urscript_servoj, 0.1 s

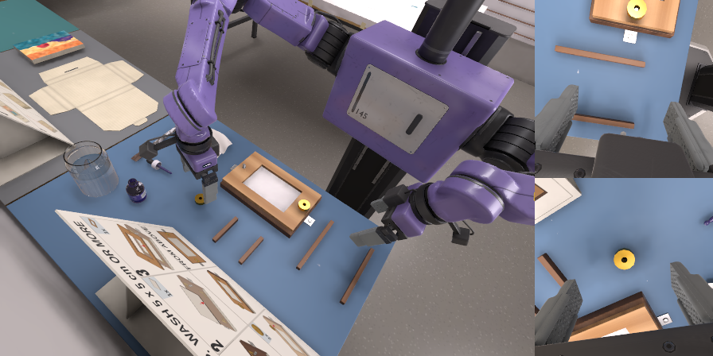R joints 126 39 47 95 -38 -85 -103, 534 -218 866, -1 0 -100, -20 -98 0, 94. L joints 143 61 48 136 -42 -66 -6, 361 121 913, 4 -40 -91, -100 -10 0, 94. Torso joints 630. Base. Camera 760 119 1395, -52 -35 -78, -68 72 13
servoj([2.1943, 0.6731, 0.8246, 1.6544, -0.6611, -1.4829, -1.7943]) # right
rq_move(0) # right
servoj([2.4895, 1.0699, 0.8415, 2.3794, -0.7267, -1.1561, -0.1043]) # left
rq_move(1) # left
set_torso([0.630])
set_base([0.000, 0.000, 0.0000])

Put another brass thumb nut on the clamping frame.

servoj([2.1880, 0.6757, 0.8204, 1.6558, -0.6798, -1.4662, -1.7977]) # right
servoj([2.4885, 1.0684, 0.8422, 2.3777, -0.7250, -1.1567, -0.1051]) # left
